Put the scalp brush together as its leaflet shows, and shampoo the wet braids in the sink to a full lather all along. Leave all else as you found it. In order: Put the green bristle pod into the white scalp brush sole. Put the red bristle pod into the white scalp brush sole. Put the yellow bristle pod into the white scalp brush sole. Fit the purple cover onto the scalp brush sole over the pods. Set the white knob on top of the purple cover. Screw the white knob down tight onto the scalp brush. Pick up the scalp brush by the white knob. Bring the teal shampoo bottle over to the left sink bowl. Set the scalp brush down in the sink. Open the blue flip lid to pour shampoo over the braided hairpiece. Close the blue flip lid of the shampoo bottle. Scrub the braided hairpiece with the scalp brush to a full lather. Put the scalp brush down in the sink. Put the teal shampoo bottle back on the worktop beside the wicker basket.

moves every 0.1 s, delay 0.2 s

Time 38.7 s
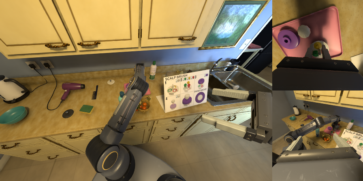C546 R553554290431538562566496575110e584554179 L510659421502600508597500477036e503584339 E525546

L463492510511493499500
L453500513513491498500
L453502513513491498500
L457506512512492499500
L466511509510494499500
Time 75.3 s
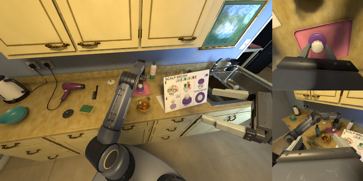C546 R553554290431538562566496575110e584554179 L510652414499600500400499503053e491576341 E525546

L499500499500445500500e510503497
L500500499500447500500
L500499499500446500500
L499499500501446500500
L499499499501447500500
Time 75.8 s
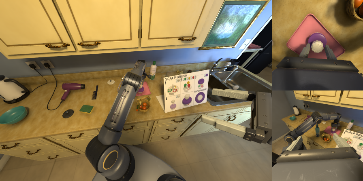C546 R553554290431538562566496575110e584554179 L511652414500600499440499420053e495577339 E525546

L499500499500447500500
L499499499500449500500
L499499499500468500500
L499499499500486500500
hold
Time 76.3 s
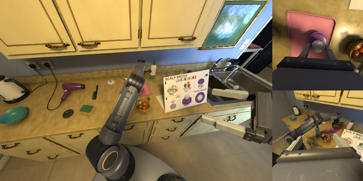C546 R553554290431538562566496575110e584554179 L510652414500600500530500405053e498578338 E525546

L500499499500500500460
L500499499500501500460
L499499499501501500460
hold
L499499499500500500460
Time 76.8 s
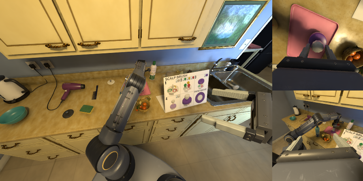C546 R553554290431538562566496575110e584554179 L511652414500600500542500409053e499578338 E525546

L500499500500500500490
L500499500500500499490
L499499499500500499490
hold
hold
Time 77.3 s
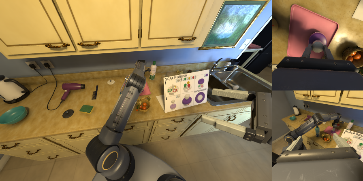C546 R553554290431538562566496575110e584554179 L511652414500600500541500409041e499578338 E525546

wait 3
L500504499
L500509499500504500500
L499509499500523500500
L499509499500544500500
L499509499500556500500e496501503
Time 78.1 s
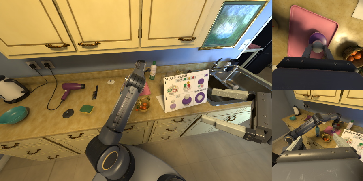C546 R553554290431538562566496575110e584554179 L511652414500600500540500408041e498578339 E525546

L499509499500559500500e496501503
L499509499500558500500
L499509499500558500500
L499509499500558500500
L499509499499558500500
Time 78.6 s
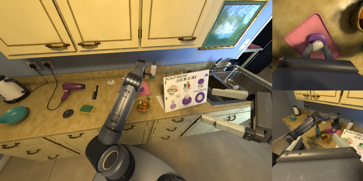C546 R553554291431538562566496575110e584553180 L511652415500600500443500418041e495577340 E525546

L499509499499559500500
L499509499500558500500
L498509499500559500500
L498509499499558501500
L498509499499560501500
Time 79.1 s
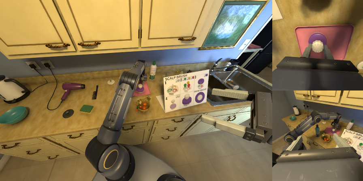C546 R553554291431538562566496575110e584553180 L511652415500600500400500506041e491576341 E525546

L498509499500559501500
L498509499500557501500e496502502
L498509499500559501500e496502503
L498509499500558501500
L498509499500558501500
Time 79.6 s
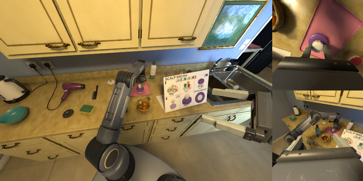C546 R553554291431538562566496575110e584553180 L511652415500600500455500589041e487575342 E525546

L498509499500559501500
L498509500500555501500
L498509499500536501500
L498509499
L497509499500503500500
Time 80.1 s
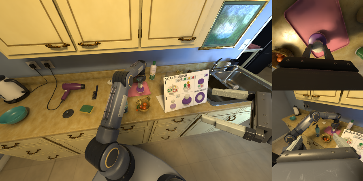C546 R553554291431538562566496575110e584553180 L511652415500600500543500590041e483576344 E525546

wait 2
L498512499
L498515499500504500500
L498515499500523500500
L497515499499543501500
L497515499499555501500
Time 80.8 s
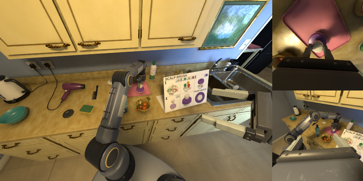C546 R553554291431538562566496575110e584553180 L511652415500600501555499583041e482576344 E525546

L498515499499554501500
L498515498499535501500
L498515498499514501500
hold
hold
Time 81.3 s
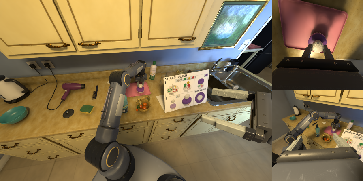C546 R553554291431538562566496575110e584553180 L511652415501600502597499523041e479576345 E525546

hold
R487509509500504500480 L498505498
R474519517501508500500 L498496498
R461527524501511500500 L499487498
R456530525501513500500 L500481499499498500500
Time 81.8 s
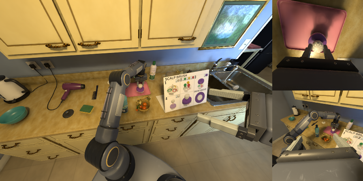C546 R550557293433538564568496573110e583553179 L511652415500600501598499520041e478576345 E525546

R454534526501514501500 L500485499500485500500
R454536527502514501500 L499493499500471500500
R459534525502511501500 L499498499500465500500
R465533522502509501500 L500500499500467500500
R468535521502507501500 L499496498501475501500
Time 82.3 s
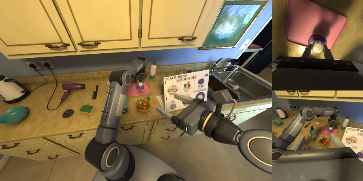C546 R527573307449536578583496556090e580548184 L511647414500600500589500546041e479575344 E525546

R466541522503503502500 L497487494502487502500
R466546523503501503500 L492481487505494505500
R469547522503500503500e522491607 L486482476509496509500e500458469
R470545521503500502500 L481484467512496513500
R471543520503500503500 L481481463513496514500
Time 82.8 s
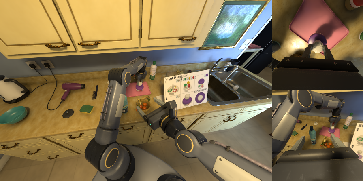C546 R511594319454532583587496549090e581537213 L509642411494600505570500571041e480569340 E525546

R469546520504501503500 L484478464513496514500
R469544522506503504500 L494473469509501507500
R469542523508504505500 L505468474503507500500
R469540524510506506500 L512462477500510496500
R468543525512508507500 L517456477499511495500
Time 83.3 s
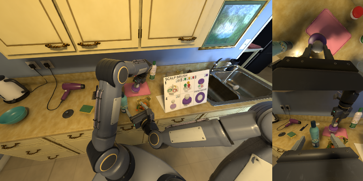C546 R497615329454524586588498548090e579547270 L502633395476594524567498574041e479547318 E525546

R472537521512507507500e446558551 L519455476499512495500
R478530517510506506500 L520454476499512494500
R487518510507504503500 L520454476500512494500
R494508504 L520454476500512494500
L521454476500512494500
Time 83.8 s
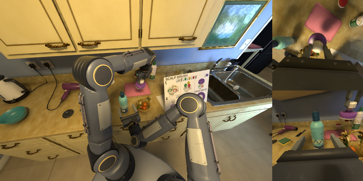C546 R482635342464502593593500537090e555575302 L511609382492596527581491558041e469540307 E525546

R501500499500500501500 L521454476499512494500
R501500499 L520454476499512495500
L520455476500512494500
L519457477500511494500
L516461479500510495500
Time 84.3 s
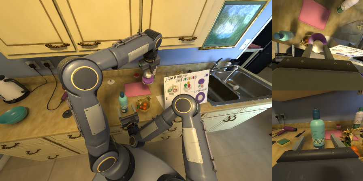C546 R481637343464500593593500536090e552579304 L521586371507596526590483539041e462537300 E525546

L512474485500507497500
L506487492
hold
hold
hold
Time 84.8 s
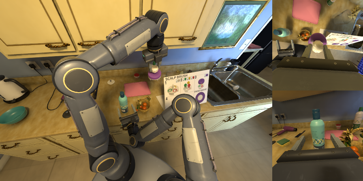C546 R481637343464500593593500536090e552579304 L527572364516596525593477528041e461536298 E525546

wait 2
R500499498 L501499498
R501499497
hold
L501499498
R500499499
hold
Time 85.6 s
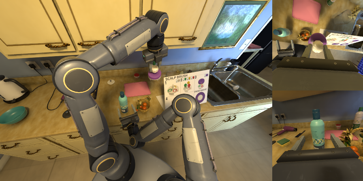C546 R481637342464500593593500536090e552579304 L527572364516596525593477528041e461536298 E525546

R498503503
R496509510
R494514517
R493515521
R492513523
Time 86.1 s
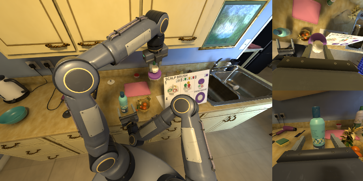C546 R480639346464500593593500536090e552581305 L527572364516596525593477528041e462536298 E525546

R491509524
R491505523
R492504520
R495502514
R498500505
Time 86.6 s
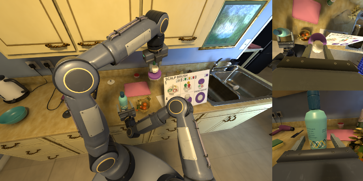C546 R475644357464500593593500536090e550587307 L527572364516596525593477528041e462536298 E525546

hold
R500499498500500500460
hold
hold
hold
hold
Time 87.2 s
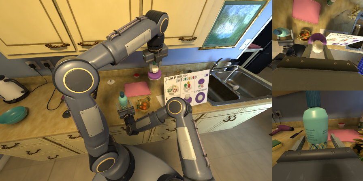C546 R474645361464500593593500536086e549589308 L527572364516596525593477528041e462536298 E525546

hold
hold
hold
R500486499e500486495
R501470499
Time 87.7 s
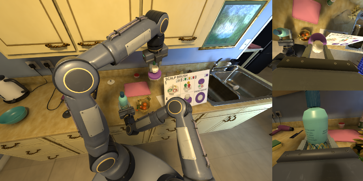C546 R474645361464500593593500536060e549589307 L527572364516596525593477528041e462536298 E525546

R501453498
R504448494
R513451485501504500500
R522462473501507500500
R530471463501510500500e507471481
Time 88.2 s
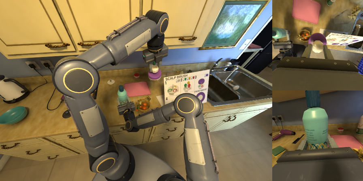C546 R475627360465501594594500535060e553576302 L527572364516596524593477528041e462536298 E525546

R536477458500512500500e505474481
R540480460500512500500e508478481
R544482466501512500500e513480482
R550485482501510501500e525483482
R556488496501507501500e537485480
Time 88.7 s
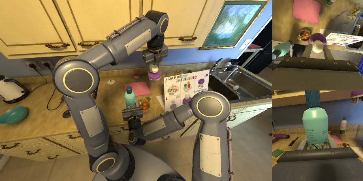C546 R492614341482501598598499518060e558561292 L527572364516596525593477528041e462536298 E525546

R561490505501506500500e544486475 L501499499
R561491507500506500500
R560490507500506500500
R561490507500506500500
R561491506501506500500
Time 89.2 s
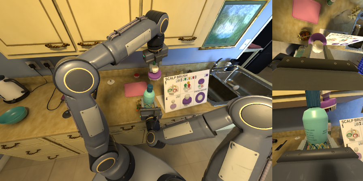C546 R521609341494501600600500506060e576553280 L527572364516596524593477528041e461536298 E525546

R560491506501506500500
R559490507500506500500
R558490507500505500500
R552491506500505500500
R544493504500504500500
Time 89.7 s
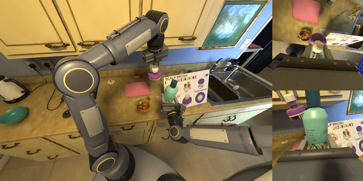C546 R552605345504500600600500496060e593548259 L527572364516596525593477528041e461536298 E525546

R526494502
hold
hold
hold
hold
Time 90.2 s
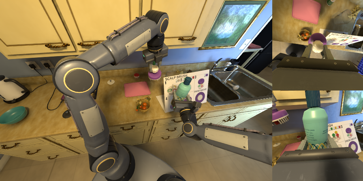C546 R568603347508501600600500492060e597546247 L527572364516596525593477528041e461536298 E525546

R499499499
R498499500
hold
hold
hold
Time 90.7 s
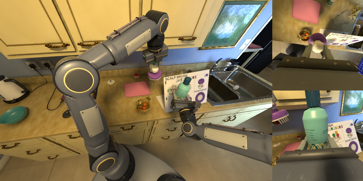C546 R567603347509500600600500491060e598546248 L527572364516596525593477528041e461536298 E525546

hold
B501498501
B502494502
B504489504
B506484506
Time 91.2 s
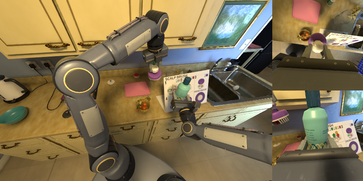C546 R567603347509500600600500491060e598546248 L527572364516596525593477528041e462536298 E525546

B508479508
B510475509
B512470511
B513466512
B514462514
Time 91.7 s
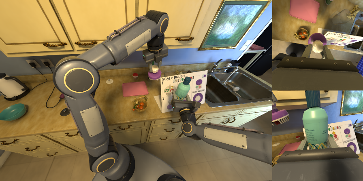C546 R567603347509500600600500491060e596546248 L527572364516596525593477528041e460536299 E525546

B516458515
B518454517
B520451518
B521447520
B522445520
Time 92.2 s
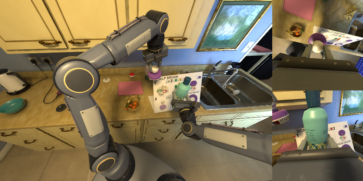C546 R567603347509500600600500491060e595546247 L527572364516596525593477528041e459536299 E525546

B523440522
B524438523
B525436524
B526434524
B528431525
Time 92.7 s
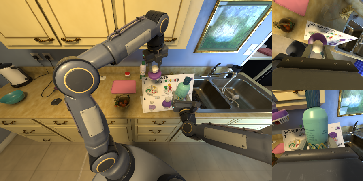C546 R567603347509500600600500491060e598546248 L527572364516596525593477528041e461536298 E525546

B528430526
B529428527
B529427527
B529428526
B529427527
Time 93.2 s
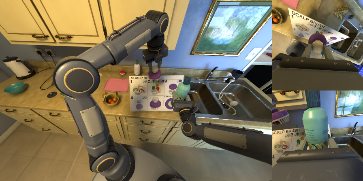C546 R567603347509500600600500491060e594546247 L527572364516596525593477528041e458536299 E525546

B529427527
B529427527
B529428527
B529428527
B529429526
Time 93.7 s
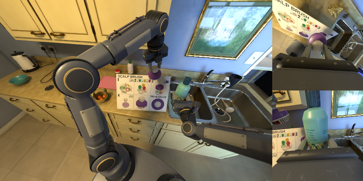C546 R567603347509500600600500491060e594546247 L527572364516596525593477528041e458536299 E525546

B528431525
B527433525
B526434524
B525437523
R498498499 B524439522
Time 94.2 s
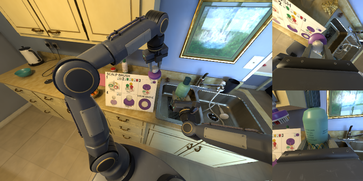C546 R567603347509500600600500491060e594546247 L527572364516596525593477528041e458536299 E525546

B522444521
B521446520
B520448519
B518453517
B517457516
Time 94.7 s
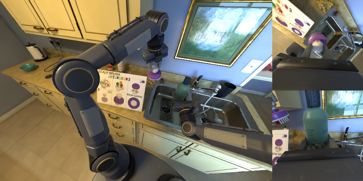C546 R567603347508500600600500492060e598546248 L527572364516596525593477528041e461536298 E525546

B516460515
B514464514
B512469512
B510474509
B509477508
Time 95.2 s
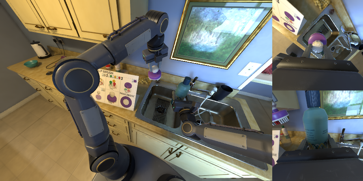C546 R567603347509500600600500491060e597546248 L527572364516596525593477528041e461536298 E525546

B507482506
B505487505
B503492503
hold
hold
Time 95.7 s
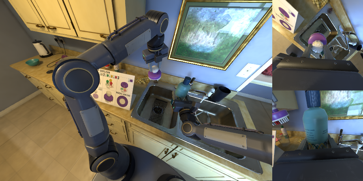C546 R567603347508500600600500492060e597546248 L527572364516596525593477528041e460536298 E525546

hold
hold
R500499499
hold
hold
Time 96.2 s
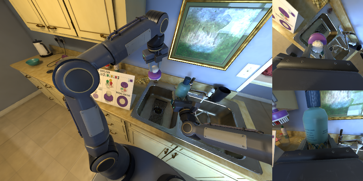C546 R567603347509500600600500491060e598546248 L527572364516596525593477528041e461536298 E525546

E498501
E482508
E459519
E439529
E439529
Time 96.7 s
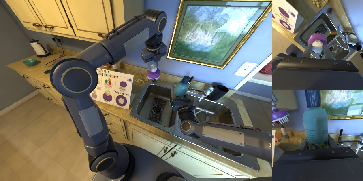C546 R565603348507500600600500493060e597546249 L525572364516596525593477529041e460536298 E525546

hold
hold
hold
hold
hold
